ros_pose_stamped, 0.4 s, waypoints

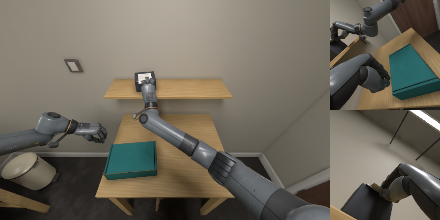R 739 107 1178, 99 15 -3, 3 0 100, 0, tips 17 39 124, 24 51 125, 6 52 125, -13 51 121. L 506 331 973, 6 -16 -99, -33 93 -17, 0, tips 16 -41 123, 24 -52 125, 6 -52 124, -13 -52 121. Base. Head 0 42. Camera 139 2 1520, 74 0 -67, 0 -100 0
right_pose: {position: {x: 0.7387, y: 0.1074, z: 1.1779}, orientation: {x: 0.468, y: 0.545, z: 0.528, w: 0.453}}
right_gripper: {position: 0.0000}
right_thumb: {thumb_x: 0.0170, thumb_y: 0.0385, thumb_z: 0.1238}
right_index: {index_x: 0.0238, index_y: 0.0509, index_z: 0.1250}
right_middle: {middle_x: 0.0056, middle_y: 0.0519, middle_z: 0.1245}
right_ring: {ring_x: -0.0130, ring_y: 0.0514, ring_z: 0.1213}
left_pose: {position: {x: 0.5064, y: 0.3306, z: 0.9729}, orientation: {x: -0.167, y: 0.982, z: -0.084, w: 0.017}}
left_gripper: {position: 0.0000}
left_thumb: {thumb_x: 0.0161, thumb_y: -0.0409, thumb_z: 0.1228}
left_index: {index_x: 0.0239, index_y: -0.0518, index_z: 0.1247}
left_middle: {middle_x: 0.0056, middle_y: -0.0522, middle_z: 0.1238}
left_ring: {ring_x: -0.0130, ring_y: -0.0518, ring_z: 0.1208}
base: {forward: 0.0000, left: 0.0000, turn_left: 0.000}
head: {pan: 0.000, tilt: 0.734}

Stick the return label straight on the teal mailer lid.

right_pose: {position: {x: 0.7243, y: 0.1052, z: 1.1841}, orientation: {x: 0.467, y: 0.544, z: 0.530, w: 0.452}}
right_gripper: {position: 0.0006}
right_thumb: {thumb_x: 0.0179, thumb_y: 0.0536, thumb_z: 0.1187}
right_index: {index_x: 0.0229, index_y: 0.0431, index_z: 0.1221}
right_middle: {middle_x: 0.0056, middle_y: 0.0490, middle_z: 0.1232}
right_ring: {ring_x: -0.0131, ring_y: 0.0498, ring_z: 0.1206}
left_pose: {position: {x: 0.5033, y: 0.3297, z: 0.9750}, orientation: {x: -0.167, y: 0.982, z: -0.084, w: 0.018}}
left_thumb: {thumb_x: 0.0171, thumb_y: -0.0439, thumb_z: 0.1218}
left_index: {index_x: 0.0239, index_y: -0.0493, index_z: 0.1238}
left_ring: {ring_x: -0.0130, ring_y: -0.0517, ring_z: 0.1205}
base: {forward: -0.0003, left: 0.0000, turn_left: 0.000}
head: {pan: -0.002, tilt: 0.733}
